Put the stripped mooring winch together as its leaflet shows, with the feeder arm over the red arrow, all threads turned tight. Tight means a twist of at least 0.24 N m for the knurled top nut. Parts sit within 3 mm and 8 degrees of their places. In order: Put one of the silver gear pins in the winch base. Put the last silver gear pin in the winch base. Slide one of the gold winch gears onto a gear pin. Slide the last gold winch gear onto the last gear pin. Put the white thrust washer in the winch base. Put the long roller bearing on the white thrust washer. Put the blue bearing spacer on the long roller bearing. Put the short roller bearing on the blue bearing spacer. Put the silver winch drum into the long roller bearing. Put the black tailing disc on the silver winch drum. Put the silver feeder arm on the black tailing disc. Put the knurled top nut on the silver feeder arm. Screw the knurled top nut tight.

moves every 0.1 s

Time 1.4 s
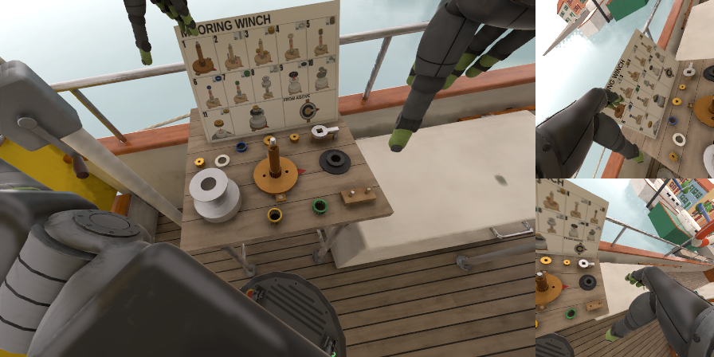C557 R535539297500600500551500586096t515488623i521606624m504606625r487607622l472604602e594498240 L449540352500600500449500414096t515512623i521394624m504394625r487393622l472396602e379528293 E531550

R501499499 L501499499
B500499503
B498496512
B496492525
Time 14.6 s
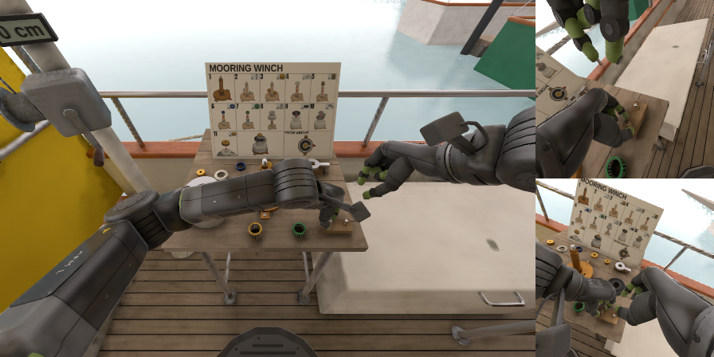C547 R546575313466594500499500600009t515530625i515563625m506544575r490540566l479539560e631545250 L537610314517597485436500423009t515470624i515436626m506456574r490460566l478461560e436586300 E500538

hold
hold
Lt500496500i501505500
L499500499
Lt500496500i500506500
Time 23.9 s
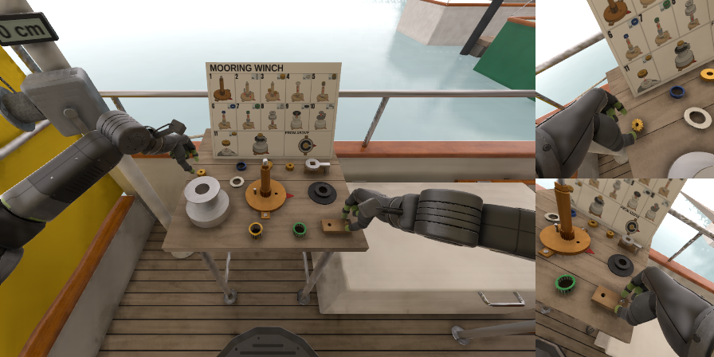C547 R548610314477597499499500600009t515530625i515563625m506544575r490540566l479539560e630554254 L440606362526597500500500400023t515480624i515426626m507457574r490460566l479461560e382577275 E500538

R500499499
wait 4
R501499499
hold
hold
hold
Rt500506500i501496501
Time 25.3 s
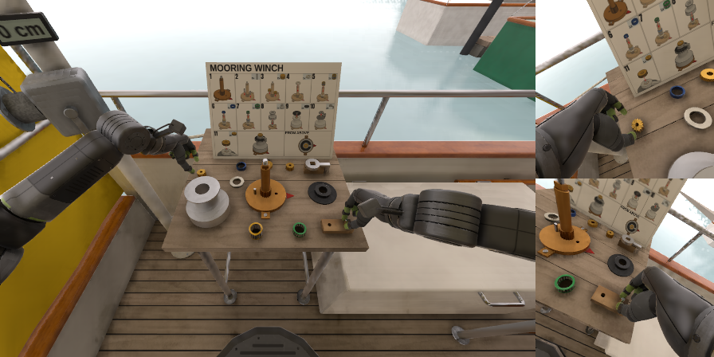C547 R548610314477597500499500600000t515536625i516558626m506544574r490540566l479539560e630555254 L440606362526597500500500400023t515480624i515426626m507457574r490460566l479461560e382577275 E500538

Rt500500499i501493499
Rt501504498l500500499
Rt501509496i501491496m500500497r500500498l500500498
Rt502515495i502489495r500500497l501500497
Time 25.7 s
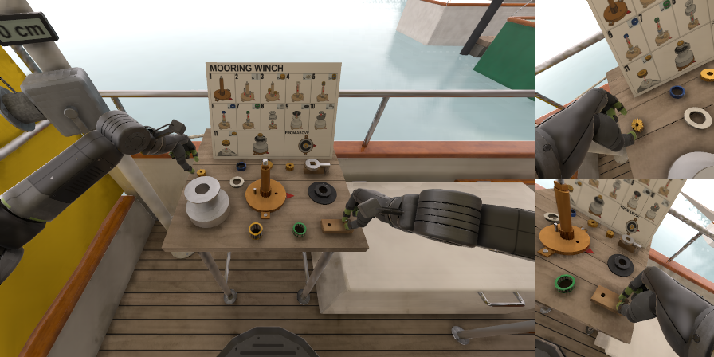C547 R548610314477597500499500600000t515536624i516555626m506544574r490540566l478539559e630555254 L440606362526597500500500400023t515480624i515426626m507457574r490460566l479461560e382577275 E500538

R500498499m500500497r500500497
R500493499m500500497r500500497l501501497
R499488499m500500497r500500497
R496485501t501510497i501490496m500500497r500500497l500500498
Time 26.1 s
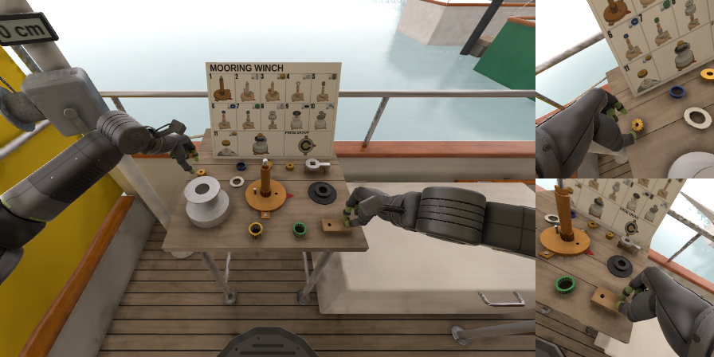C547 R548608314477597500499500600000t515538624i517555626m506544570r490540562l479540556e630554254 L440606362526597500500500400023t515480624i515426626m507457574r490460566l479461560e382577275 E500538

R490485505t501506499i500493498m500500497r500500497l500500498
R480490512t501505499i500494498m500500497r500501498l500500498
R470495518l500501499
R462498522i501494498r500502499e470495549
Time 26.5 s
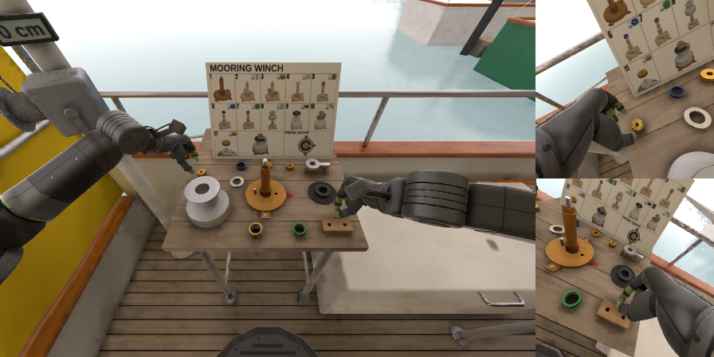C547 R540604319477597499499500600000t515537624i516555626m506544566r490541559l479540553e625553265 L440606362526597500500500400023t515480624i515426626m507457574r490460566l479461560e382577275 E500538

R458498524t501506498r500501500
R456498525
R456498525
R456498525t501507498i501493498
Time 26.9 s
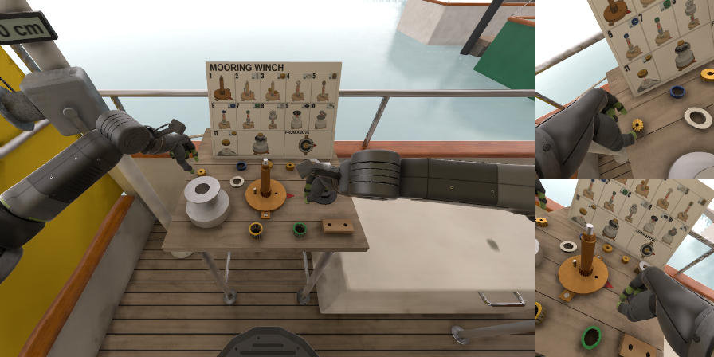C547 R524604328477597499499501600000t515537624i516556626m506544566r490542559l479541553e610551284 L440605362526597500500500400023t515480624i515426626m507457574r490460566l479461560e382577275 E500538

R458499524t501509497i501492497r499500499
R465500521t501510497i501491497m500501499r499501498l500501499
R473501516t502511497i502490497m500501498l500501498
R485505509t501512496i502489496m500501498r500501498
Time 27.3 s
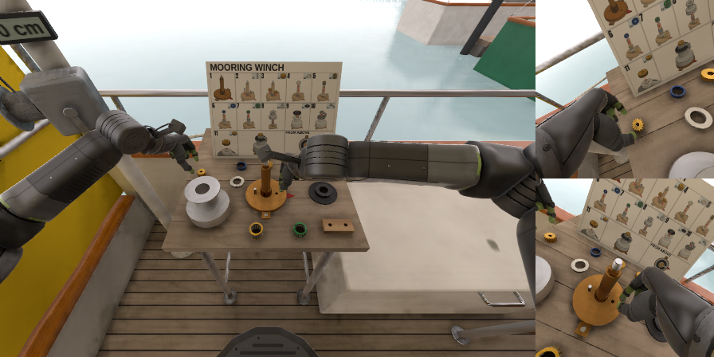C548 R506604339478597499499501600000t515538624i516556626m506545565r490542557l478542552e595552295 L440606361526597500500500400023t515480624i515426626m507457574r490460566l479461560e382577275 E500538

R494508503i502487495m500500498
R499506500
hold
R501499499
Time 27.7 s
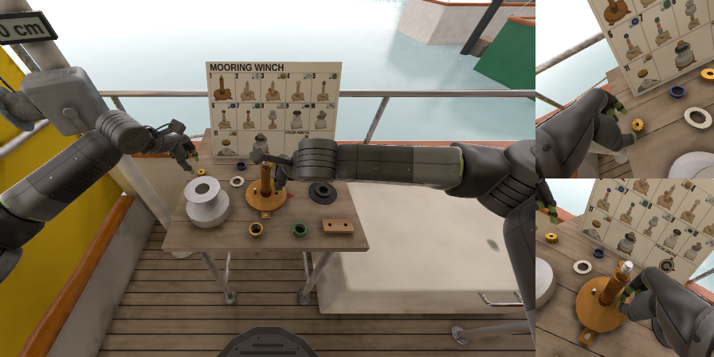C547 R504607340477597500499500600000t515538624i516555626m506545563r490543556l478542551e593554296 L440605361526597500500500400023t515480624i515426626m507457574r490460566l479461560e382577275 E500538

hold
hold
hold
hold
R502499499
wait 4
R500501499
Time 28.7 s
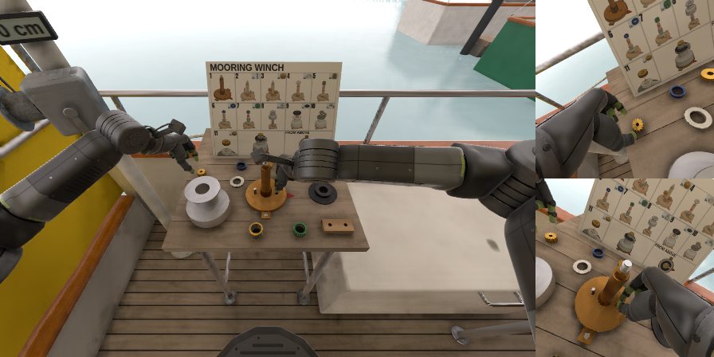C547 R505607340477597500499500600000t515538624i516555626m506545563r490543556l478542551e593554296 L440605361526597500500500400023t515480624i515426626m507457574r490460566l479461560e382577275 E500538

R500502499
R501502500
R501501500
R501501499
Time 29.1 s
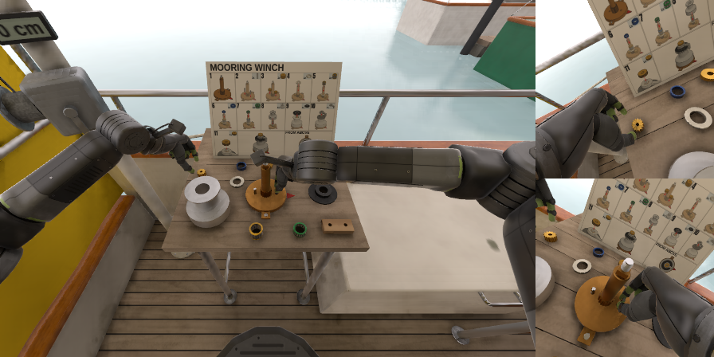C547 R505608340477597500499500600000t515538624i516555626m506545563r490543556l478542551e593554296 L440605361526597500500500400023t515480624i515426626m507457574r490460566l479461560e382577275 E500538

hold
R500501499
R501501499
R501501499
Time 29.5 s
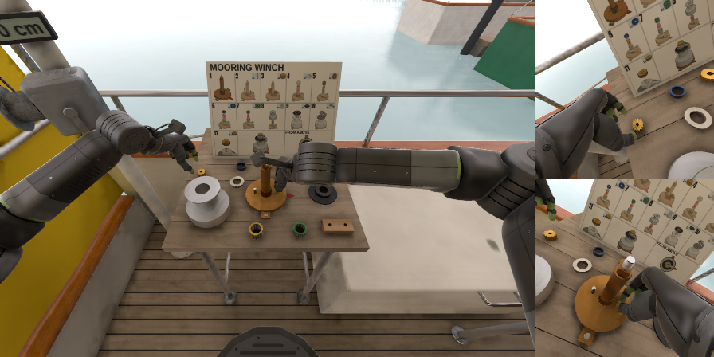C547 R505609340477597500499500600000t515538624i516555626m506545563r490543556l478542551e593555296 L440605361526597500500500400023t515480624i515426626m507457574r490460566l479461560e382577275 E500538

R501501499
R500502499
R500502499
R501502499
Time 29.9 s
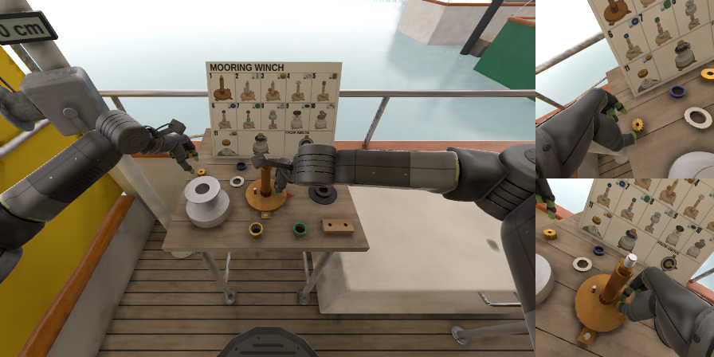C547 R505610340477597500499500600000t515538624i516555626m506545563r490543556l478542551e593555296 L440605361526597500500500400023t515480624i515426626m507457574r490460566l479461560e382577275 E500538

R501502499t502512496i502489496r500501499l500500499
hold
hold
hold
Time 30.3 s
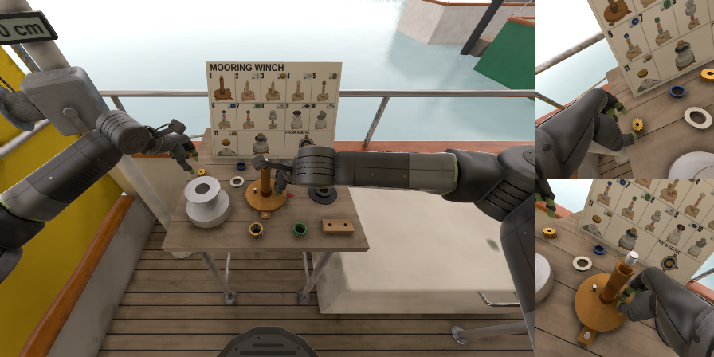C547 R505610340477597500499500600000t515538624i516555626m506545563r490543556l478542551e593556296 L440605361526597500500500400023t515480624i515426626m507457574r490460566l479461560e382577275 E500538

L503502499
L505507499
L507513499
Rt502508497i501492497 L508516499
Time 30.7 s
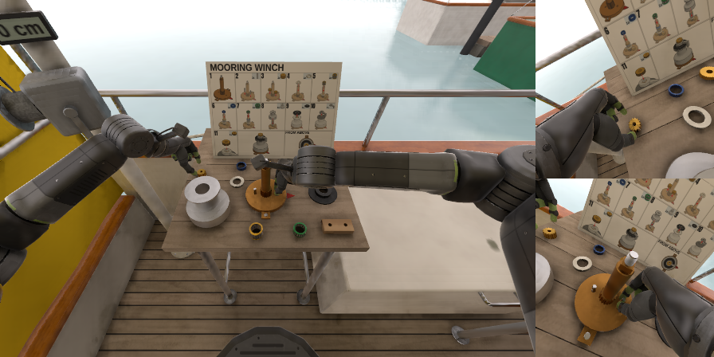C547 R505610340477597500499500600000t515538624i516555626m506545563r490543556l478542551e593556296 L442609361526597500500500400023t515480624i515426626m507457574r490460566l479461560e383579275 E500538

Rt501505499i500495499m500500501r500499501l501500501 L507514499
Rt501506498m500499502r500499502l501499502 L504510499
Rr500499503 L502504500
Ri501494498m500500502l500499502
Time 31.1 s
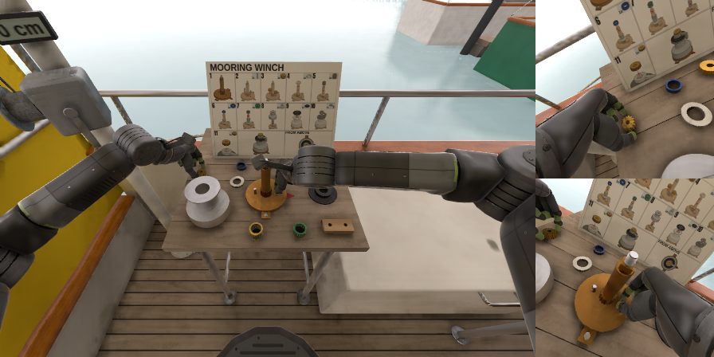C547 R505610340477597500499500600000t516537624i516556626m506544565r490542558l478541552e593556296 L443614361526597500500500400023t515480624i515426626m507457574r490460566l479461560e384581275 E500538

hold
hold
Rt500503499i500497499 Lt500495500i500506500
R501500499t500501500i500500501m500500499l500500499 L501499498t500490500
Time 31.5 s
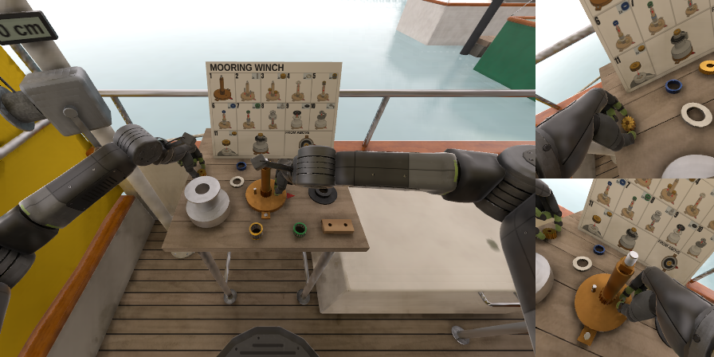C547 R505610340477597500499500600000t515537624i516556626m506545566r490542559l478540553e593556296 L444614362526597500500500400019t515477624i515429626m507457574r490460566l479461560e384581275 E500538

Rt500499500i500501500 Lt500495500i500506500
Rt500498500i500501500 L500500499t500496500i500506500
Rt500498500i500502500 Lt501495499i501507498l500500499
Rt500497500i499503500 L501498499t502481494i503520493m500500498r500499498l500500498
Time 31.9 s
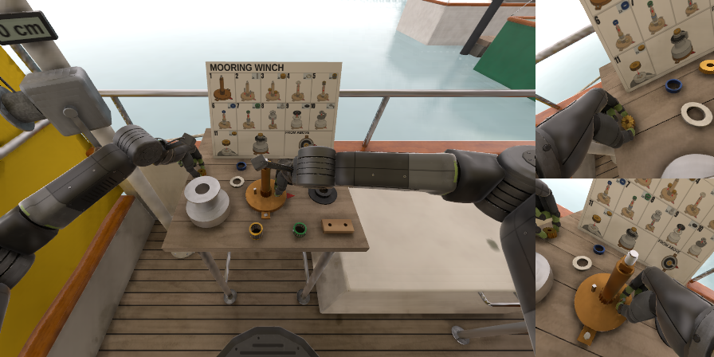C547 R505611340477597500499500600001t515535624i516558626m506545565r490542559l478540553e593556296 L443614362526597500500500400012t515473625i515434626m507457574r490460566l479461560e384581275 E500538

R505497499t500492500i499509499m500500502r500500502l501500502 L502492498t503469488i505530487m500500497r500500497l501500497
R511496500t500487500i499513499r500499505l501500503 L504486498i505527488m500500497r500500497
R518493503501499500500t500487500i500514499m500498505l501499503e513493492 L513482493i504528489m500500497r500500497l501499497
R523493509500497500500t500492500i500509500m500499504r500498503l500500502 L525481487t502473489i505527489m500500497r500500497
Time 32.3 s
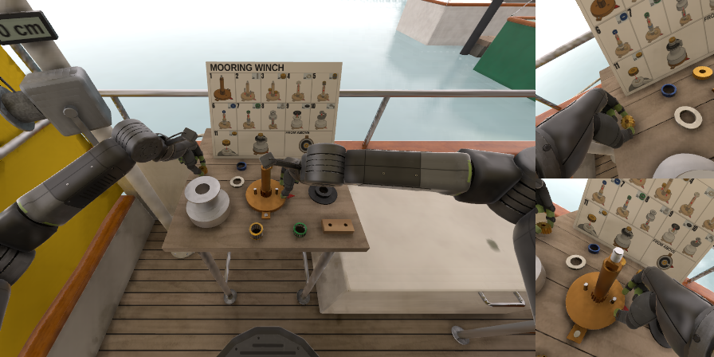C547 R510609341478597500498500600021t515522624i515572625m506543569r490541563l479540556e597555294 L447609360526597500501500400009t516470624i517435625m507457570r490460562l479461556e384580276 E500538

R521493521500493501500t500497500i500503500r500499503l500500502 L537481482t502474490i505525490m500500497r500500497l500500498
R516494533500489501500m500500504r500500502l500500502 L544483479t503477492i501524491m500500497r500500497l500500498e514498515
R513494541500486501500r500500502 L547485477m500500497l500500498e517498517
R512494545500485502500m500500503l500500502 L548487476t506476491i498526489m500500497r500499497l500499498e521501519
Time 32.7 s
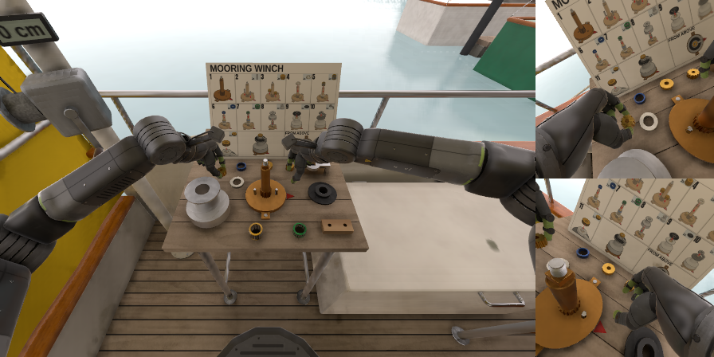C547 R516608354477597496484501599023t515520624i515573626m506543573r490540566l478540558e600553292 L463603352526597500501500400009t513470624i519435626m507457566r490460559l479460554e389579282 E500538

R511494542500487502500 L548492475t506477492i500525490m500500497l500499498e525504519
R510495536501488502500 L548496476t505478493i503523492m500499498e528505519
R507496525501491501500l501499501 L542498479t502480493i504520493r500499499l500499499e526505516
R504498515501495501500 L533500482t500482494i503519494m500499499l500499499
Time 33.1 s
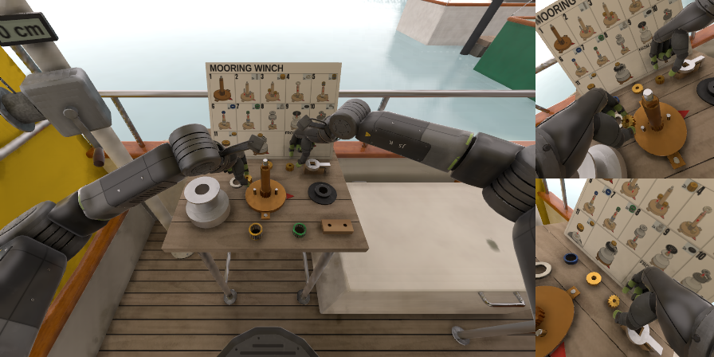C547 R520606370476597491466500594023t515520624i515573626m506543574r490540566l479539559e596554294 L484602342526597500501500400010t518470624i515435625m507456563r490459557l478459552e400581289 E500538

R501497506501498500500 L519504489t499483495i503517495m500499499r499499499
L509508494t499484495r499499499
L502506498t499485495
R500499499500500500500 L500502499i503516495
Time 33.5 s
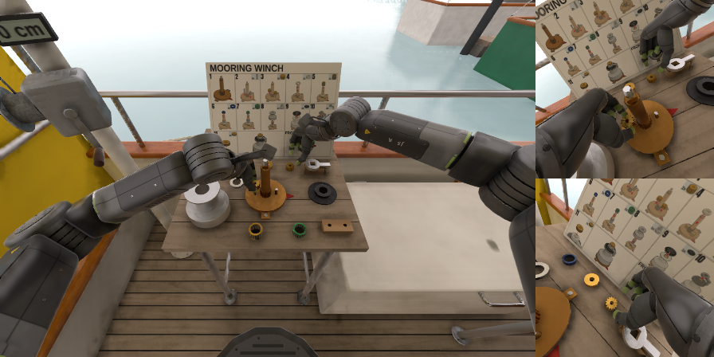C547 R520606371476597491465500594023t515520624i515573626m506543574r490540566l479539560e595554295 L488604340526597500501500400011t517471624i515435625m507455563r490458556l478459551e404583291 E500538

R500499499 Lt500485496i502516495r500499500
L500499499t500483495i502518494
Lt501481494i503520493
hold
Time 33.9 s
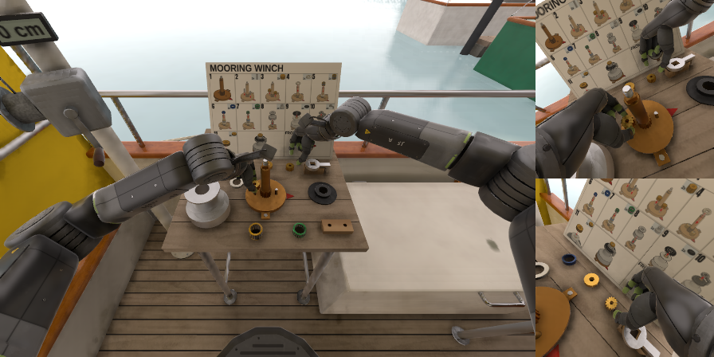C547 R520606371476597491465500594023t515520624i515573626m506543574r490540566l479539560e595554295 L488604340526597500500500400011t516471624i515435625m507455563r490457556l478459551e404583290 E500538

R499499499 Lt500482494i503519494
Lt500481494
R499499499 Lt501480494i503520493
hold
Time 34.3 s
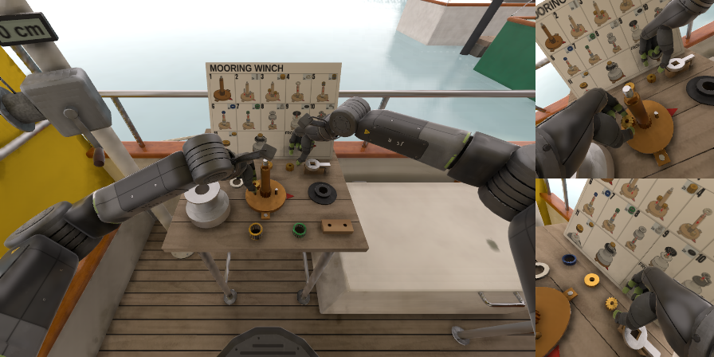C547 R520606371476597491465500594023t515520624i515573626m506543574r490540566l479539560e595554295 L488604340526597500500500400011t516471624i516435625m507455563r490457556l478459551e404583290 E500538

hold
Lt500482494i502519493
L500500499
L500501498
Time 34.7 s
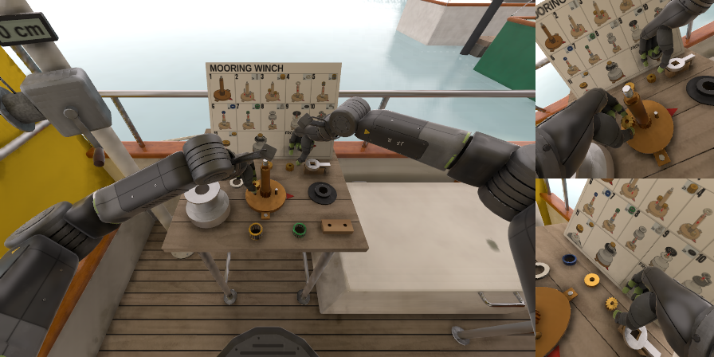C547 R520606371476597491465500594023t515520624i515573626m506543574r490540566l479539560e595554295 L488605340526597500500500400011t516471624i515435625m507455563r490457556l478459551e404584290 E500538

L499502498
L499502499
L500502499t501480494i503519494
L500502499
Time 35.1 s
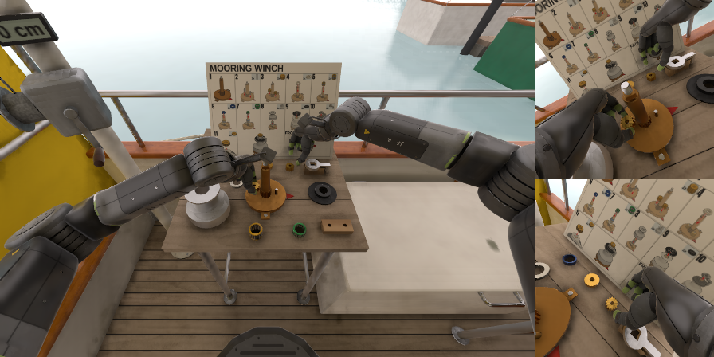C547 R520606371476597491465500594023t515520624i515573626m506543574r490540566l479539560e595554295 L488606340526597500500500400011t516471624i515435625m507455563r490457556l478459551e404584290 E500538

L500502499
hold
L500502499t500482494i503519494
L500503499t500483494i503518494
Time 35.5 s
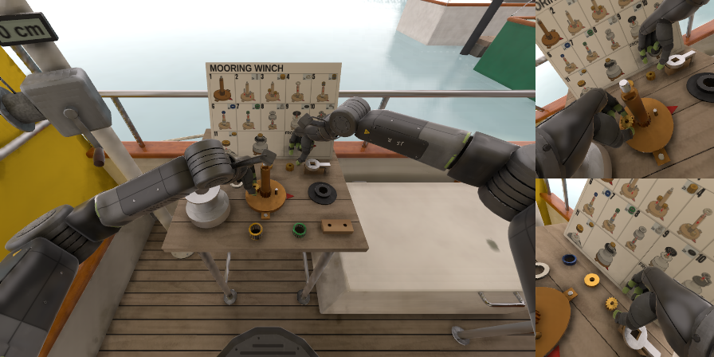C547 R520606371476597491465500594023t515520624i515573626m506543574r490540566l479539560e595554295 L488607340526597500500500400011t516471624i515435625m507455563r490457556l478459551e404585290 E500538

L499504499t500484495i503517495
L499504499
L500504499t501484495
L500504499
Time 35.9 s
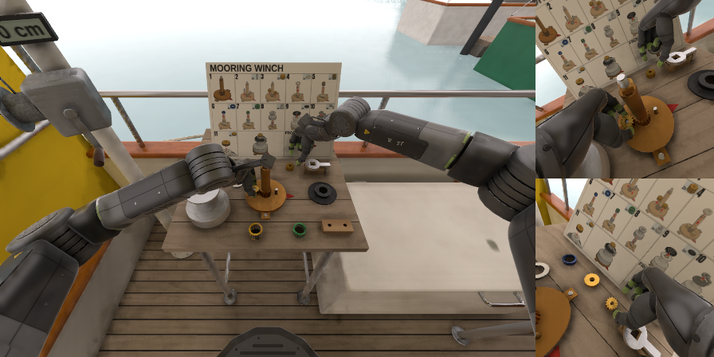C547 R520606371476597491465500594023t515520624i515573626m506543574r490540566l479539560e595554295 L488610340526597500500500400011t515471624i515435625m507455563r490457556l478459551e404586289 E500538

L500503499
L500503499
hold
hold
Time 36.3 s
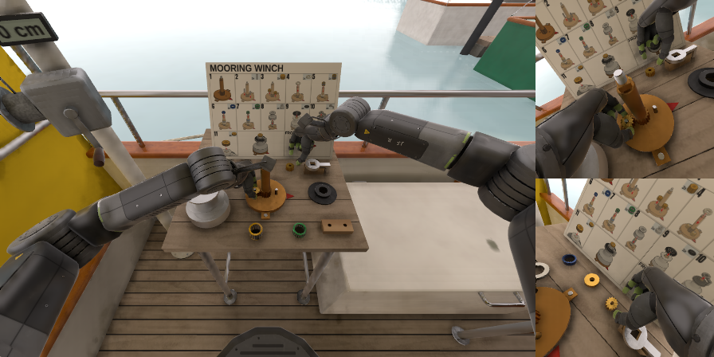C547 R520606371476597491465500594023t515520624i515573626m506543574r490540566l479539560e595554295 L488611340526597500500500400011t515471624i515435625m507455563r490457556l478459551e404587288 E500538

hold
R498502498
R496507497
R493513496
R492516496
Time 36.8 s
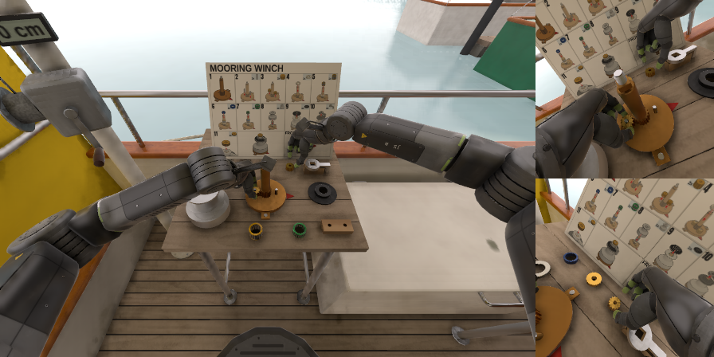C547 R518609370476597491465500594023t515520624i515573626m506543574r490540566l479539560e594556296 L488611340526597500500500400011t515471624i515435625m507455563r490457556l478459551e404587288 E500538

R494514497
R497510498
R498505499
R499501499
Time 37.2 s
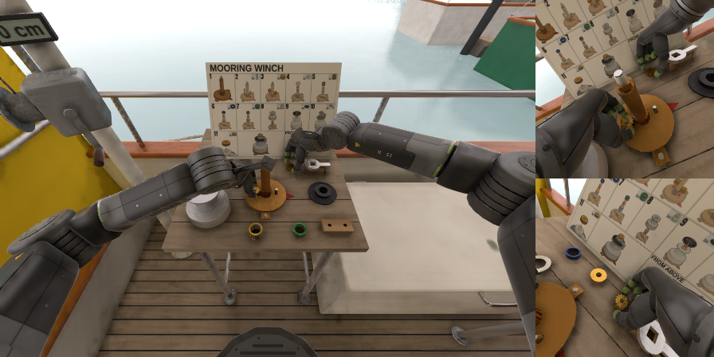C547 R516614369476597491465500594023t515520624i515573626m506543574r490540566l479539560e593558296 L488611340526597500500500400011t515471624i515435625m507455563r490457556l478459551e404587288 E500538

hold
hold
R500499499t500505500i500495500 L500500499t501492498i501509498
Lt501500500i500501500
R500500499t500505500i500494500 Lt500501500i500499500
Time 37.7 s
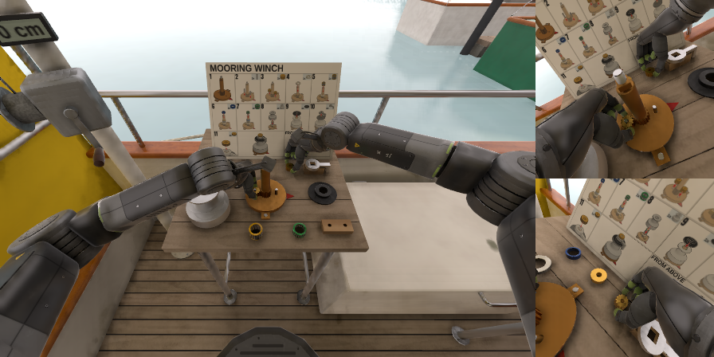C547 R516614369476597491465500594018t515524624i515570626m506543574r490540566l479539560e593558296 L488611340526597500500500400012t515471624i515434626m507455563r490457556l478459551e404587288 E500538

Rt500504500i500494500 L499498499t499501500i500499500
Rt500504500i500495500 L497494499t499502500i500498500
R500497499t500504500 L493487499t500502500i500498500
R500493499t500511497i501488496m500500499r500500499l500500499 L486476498500500499500t500506500i500494500m500501504r500502503l500500502
